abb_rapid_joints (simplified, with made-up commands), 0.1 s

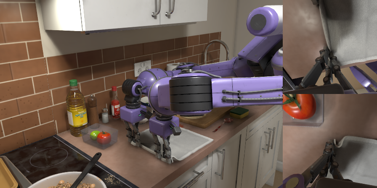R joints 75 60 -51 92 -104 91 -89, 606 -215 21, 1 0 -100, -73 -69 -1, 0. L joints 111 35 -93 101 -90 71 -139, 483 -82 22, 0 0 -100, -73 -68 0, 0. Torso joints 477. Camera 551 791 562, 2 -95 -30, -100 -1 -4
T_ROB_R: MoveAbsJ [74.8,60.1,-50.8,91.6,-104.2,90.9,-89.0], v10, fine, tool0;
T_ROB_R: g_MoveTo 0.0;
T_ROB_L: MoveAbsJ [110.6,35.4,-93.1,100.8,-90.2,71.0,-138.5], v10, fine, tool0;
T_ROB_L: g_MoveTo 0.1;
Set_torso [477.0];

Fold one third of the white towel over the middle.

T_ROB_R: MoveAbsJ [74.9,60.4,-50.6,91.8,-104.0,91.2,-89.0], v20, fine, tool0;
T_ROB_L: MoveAbsJ [110.9,35.4,-92.9,100.9,-89.9,71.3,-138.5], v20, fine, tool0;
T_ROB_L: g_MoveTo 3.6;
